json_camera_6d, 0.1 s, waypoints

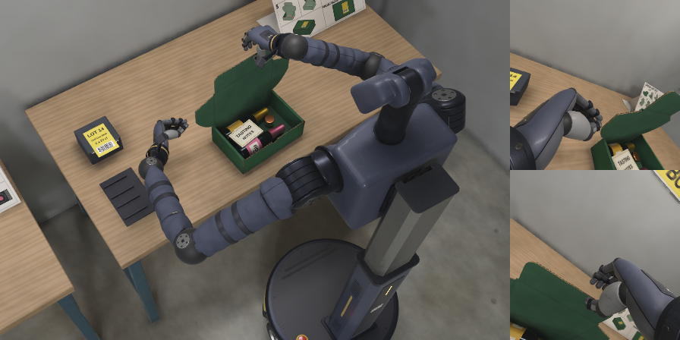R -10 -365 1816, -24 27 93, -59 -81 8, 26, tips 15 26 124, 21 67 125, 4 67 125, -12 68 122, -28 70 110. L -226 -144 1858, 71 -32 63, 63 67 -38, 0, tips 14 -41 123, 21 -51 125, 4 -49 125, -13 -51 122, -28 -53 109. Base. Camera 2502, 4 -52 -86
{"right": {"position": [-0.010, -0.365, 1.816], "rotation": [-0.773, 0.527, -0.353, -0.587, -0.806, 0.082], "gripper": 0.026, "thumb": [0.015, 0.026, 0.124], "index": [0.021, 0.067, 0.125], "middle": [0.004, 0.067, 0.125], "ring": [-0.012, 0.068, 0.122], "little": [-0.028, 0.070, 0.110]}, "left": {"position": [-0.226, -0.144, 1.858], "rotation": [0.299, -0.668, -0.682, 0.635, 0.673, -0.380], "gripper": 0.000, "thumb": [0.014, -0.041, 0.123], "index": [0.021, -0.051, 0.125], "middle": [0.004, -0.049, 0.125], "ring": [-0.013, -0.051, 0.122], "little": [-0.028, -0.053, 0.109]}, "base": [0.000, 0.000, 0.000]}

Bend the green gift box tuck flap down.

{"right": {"position": [-0.009, -0.366, 1.816], "rotation": [-0.773, 0.527, -0.353, -0.587, -0.805, 0.083], "gripper": 0.026, "thumb": [0.015, 0.026, 0.124], "index": [0.022, 0.067, 0.126], "middle": [0.004, 0.067, 0.126], "ring": [-0.012, 0.068, 0.122], "little": [-0.027, 0.069, 0.110]}, "left": {"position": [-0.225, -0.145, 1.857], "rotation": [0.299, -0.668, -0.682, 0.635, 0.673, -0.380], "gripper": 0.001, "thumb": [0.015, -0.044, 0.122], "index": [0.021, -0.049, 0.124], "middle": [0.004, -0.049, 0.125], "ring": [-0.013, -0.052, 0.122], "little": [-0.028, -0.053, 0.109]}, "base": [0.000, 0.000, -0.001]}
